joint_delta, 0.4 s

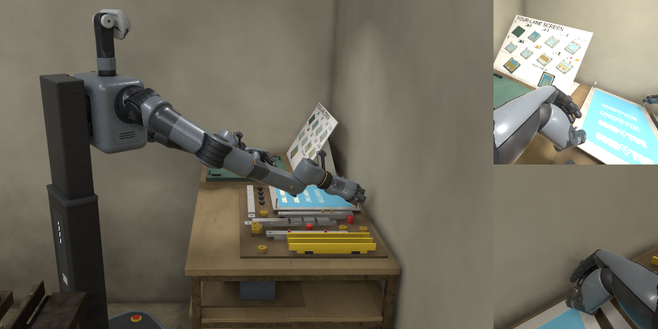R joints 23 69 -45 65 8 -23 149, 676 -615 954, 74 18 -64, 24 -97 0, 22, tips 17 28 123, 25 65 124, 6 66 124, -13 40 67. L joints 47 6 -67 73 3 -37 115, 589 -255 963, 5 -76 -64, -100 -6 0, 22, tips 17 -26 123, 25 -65 125, 6 -65 125, -13 -40 67. Torso joints 731. Base. Camera -622 -1659 1597, 58 75 -31, 79 -61 1

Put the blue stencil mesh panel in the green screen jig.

R491466526471475508489490t500506500i500499500m500493500r500500499 L481483499458472530510487t500494500i500508500m500508500r500500501 B500500500
